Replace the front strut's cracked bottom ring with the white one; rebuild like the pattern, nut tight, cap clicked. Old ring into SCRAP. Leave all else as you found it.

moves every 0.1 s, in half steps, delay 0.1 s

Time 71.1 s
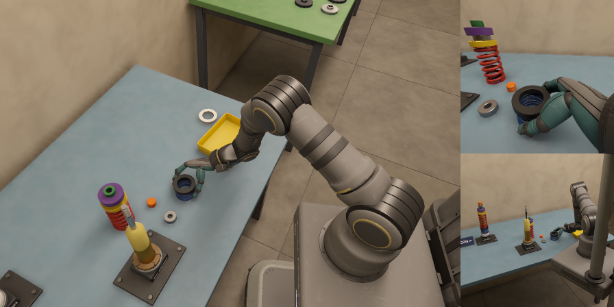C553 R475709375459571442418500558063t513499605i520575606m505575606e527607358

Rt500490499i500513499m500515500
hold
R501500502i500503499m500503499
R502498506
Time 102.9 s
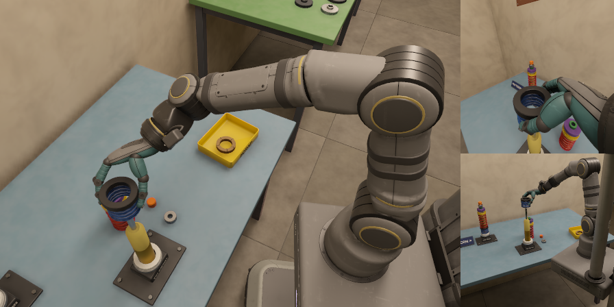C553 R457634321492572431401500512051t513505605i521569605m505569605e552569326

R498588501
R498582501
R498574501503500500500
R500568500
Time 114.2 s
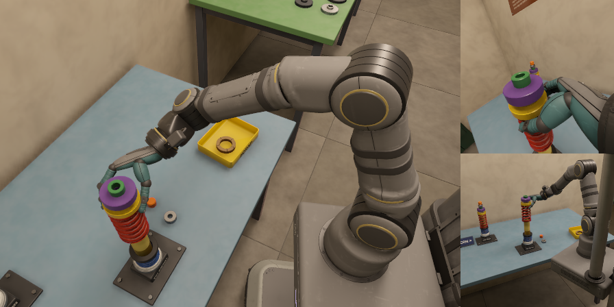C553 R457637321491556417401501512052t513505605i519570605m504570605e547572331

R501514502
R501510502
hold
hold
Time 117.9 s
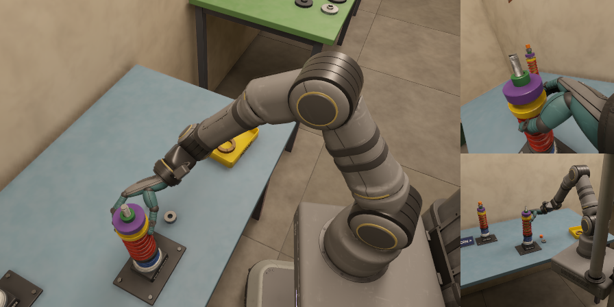C553 R457660322491556417401501511053t513505605i519570605m505570605e537580338

Rt500499500i500501500m500501500
Rt499498500i499501500m500501500
Rt499498500i500501500m499501500
Rt500498499i500501500m499501500
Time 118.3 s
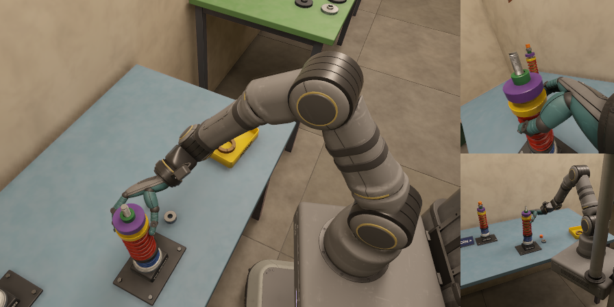C553 R457661321491556417401501512058t513502605i519573605m505573605e537580338

R501500502t500494499i500508500m500507500
Rt500491499i500511500m500514499
Rt500494500i500511499m501511499
Rt500498501i501503500m500503500
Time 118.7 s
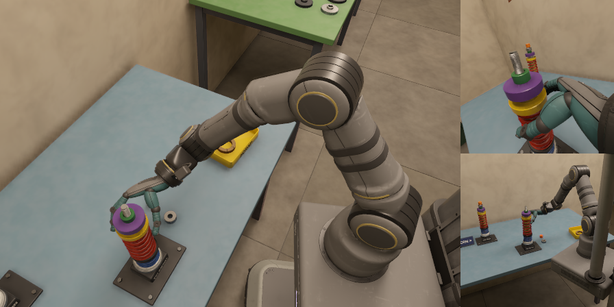C553 R457661322491556417401501511077t513494604i519584605m505585605e537580338

Rt500501501i501498500
R501496504
R501490524m500499500
R503486546502500499500t500501500
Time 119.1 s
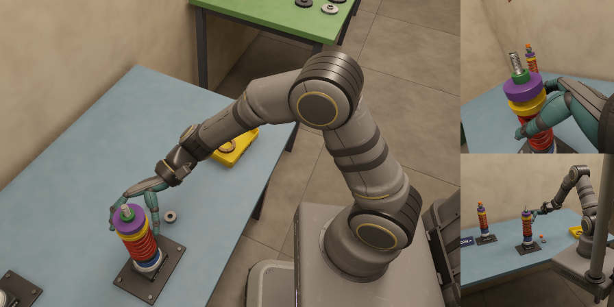C553 R458660323491556417401501511075t513495605i520582605m505583605e537580338

R505488565507498499500
R508498568514494502500
R510514561525490503500
R510532545534486504500
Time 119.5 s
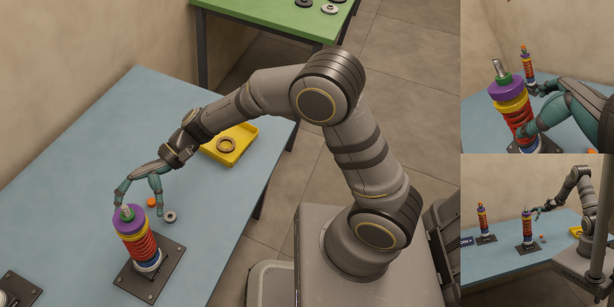C553 R459660334493562422400499509074t513496605i520582605m505583605e537580340

R510542535538484503500
R509546531541484503500
R510546533541486503500
R510546533541486503500
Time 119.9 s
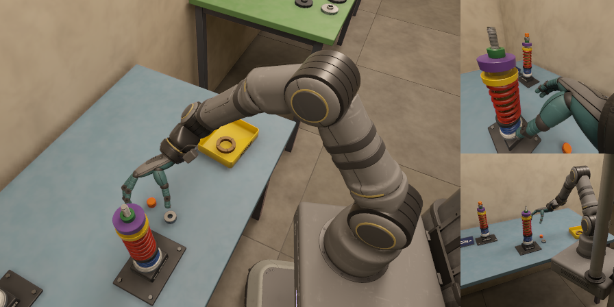C553 R461668341498579438400496499074t513496605i520582605m505583605e536582341

R510546533541484503500
R509546531541484503500
R511546530541484503500
R511548530541484503500
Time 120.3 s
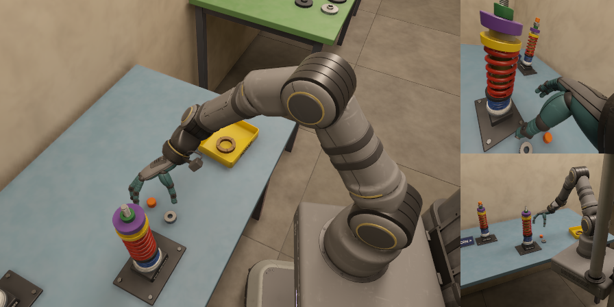C553 R463677347501591460401496488074t513496605i520582605m505583605e535582340

R514550530541484503500
R511554530541486503500
R510564525539486505500e484514502
R508574519537486504500
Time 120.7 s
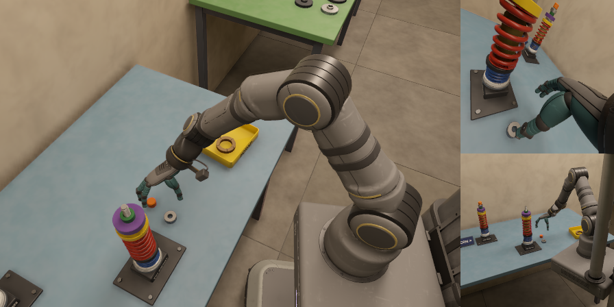C553 R465687353501599483403498478074t513496605i520582605m505583605e533584341

R506580511531488504500
R502574503524492501500
R502550499514496502500
hold
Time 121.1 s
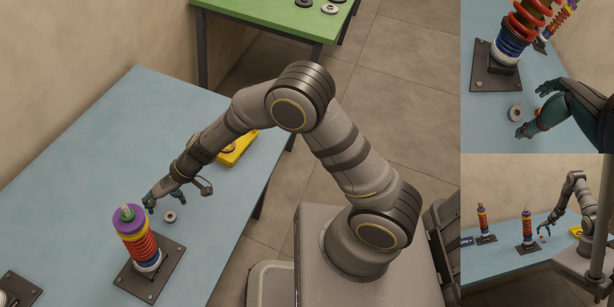C553 R466700354501600499404500472074t513496605i520582605m505583605e529589344

hold
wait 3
R498500501
R497500500
hold
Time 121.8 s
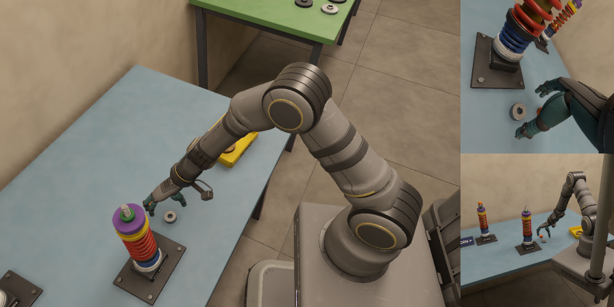C553 R466701355500600500404500472074t513496605i520582605m505583605e529590344

hold
hold
R500508497t500503500i500497500m500497500
R503518495t500505500i500494500m500495500
R504528492m500495500
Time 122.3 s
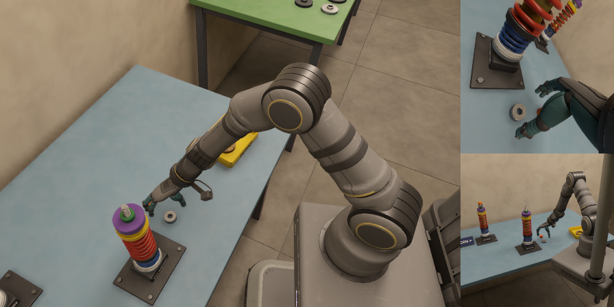C553 R465702354500600500404500472070t513498605i520580605m505581605e529590344

R502532493t500504500i500494500m500495500
R502532496t500504500i500494500m500495500
R500528497t500504500i500494500m500495500
R502524499t500504500i500495500m501495500
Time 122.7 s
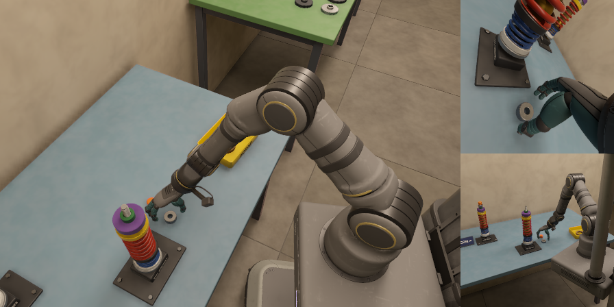C553 R466707353500600500404500472058t513503605i520573605m505575605e527594346

R500518500t500504500i500495500m501495500
R500514500t500504500i500495500m500495500
R500508500t500504500i500495500m500495500
Rt500504500i500495500m500495500
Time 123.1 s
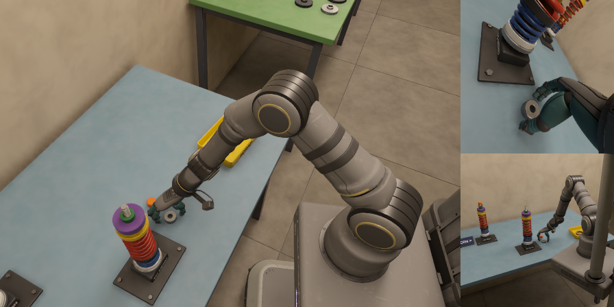C553 R466710353500600500404500472047t513507605i520566605m505569605e526596347

Rt500504500i500495500m500495500
Rt500504500i500495500m500495500
Rt500504500i500495500m500495500
Rt500504500i500495500m500495500
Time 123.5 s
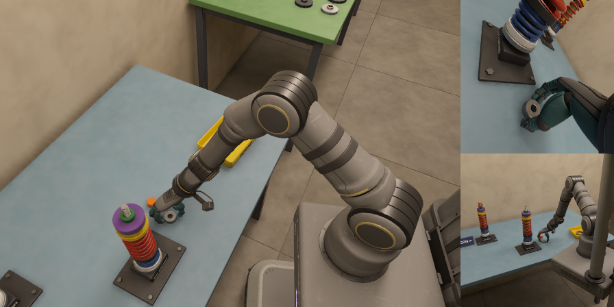C553 R466711353500600500404500472037t513512605i520560605m505563605e526596347

Rt500505500i500495500m500495500
Rt500505500i500495500m500495500
Rt500505500i500497500m500495500
Rt499500500i499500500m500495500
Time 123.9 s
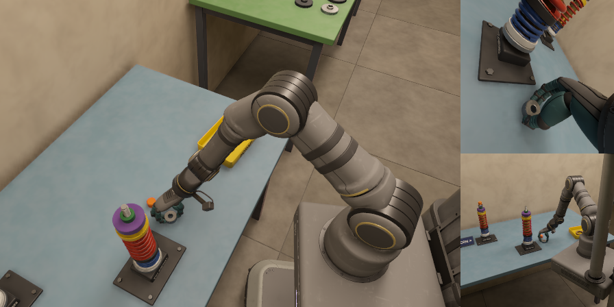C553 R466711353500600500404500472028t513516605i520556606m505557605e526596347

Rt500505499i499497499m500499499
Rt501511498i499495499m500497498
Rt501512498
Ri499495499m500496499
Rt500511498i499493498m500495498
hold
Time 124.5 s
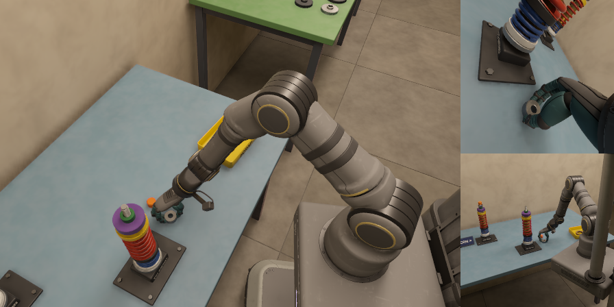C553 R466711353500600500404500472026t513517605i520555606m506556605e526596347

R500496500t501512498m499494498
R500472500500498500500
R500440500
R500406500500492500500t501513497
